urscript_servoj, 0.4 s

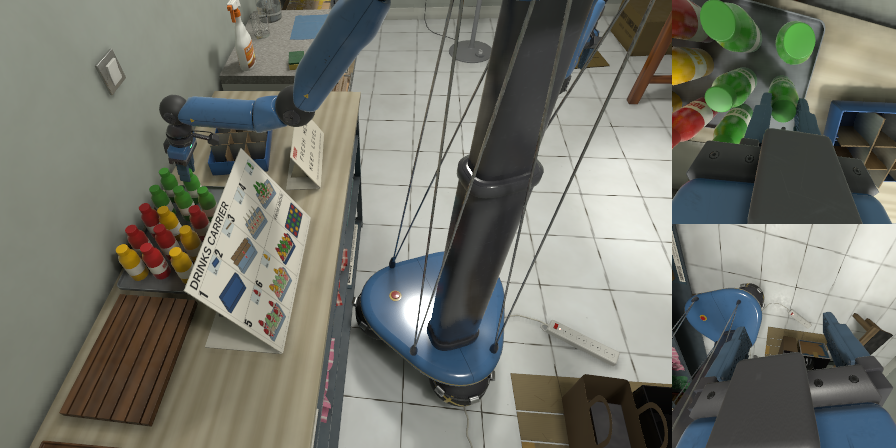R joints 49 4 110 0 -114 -49, 321 -495 974, 0 0 -100, 0 -100 0, 94. L joints 67 28 65 0 -82 3, 300 736 918, 7 18 -98, 94 -34 0, 32. Torso joints 798. Base. Camera -736 491 1761, 64 -11 -76, -25 -96 -7
servoj([0.8588, 0.0732, 1.9156, -0.0015, -1.9890, -0.8597]) # right
rq_move(0) # right
servoj([1.1680, 0.4842, 1.1375, -0.0065, -1.4225, 0.0513]) # left
rq_move(169) # left
set_torso([0.798])
set_base([0.000, 0.000, 0.0000])

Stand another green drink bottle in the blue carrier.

servoj([1.1677, 0.4832, 1.1550, -0.0067, -1.4396, 0.0515]) # left
rq_move(192) # left
set_base([0.000, 0.000, 0.0001])
